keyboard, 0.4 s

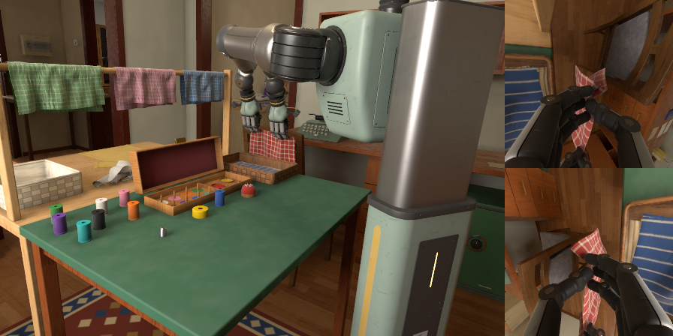R 142 244 1404, 24 91 33, -51 41 -75, 0, tips 0 -4 143, 23 3 145, 0 12 147, -23 3 144. L 25 234 1490, 25 90 35, 51 -43 74, 0, tips 0 5 143, 23 -3 144, 0 -11 147, -23 -3 144. Base. Camera 389, 1 27 96, 100 -4 0

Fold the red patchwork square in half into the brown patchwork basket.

R> a6 f37 s6 L> a5 f37 s5
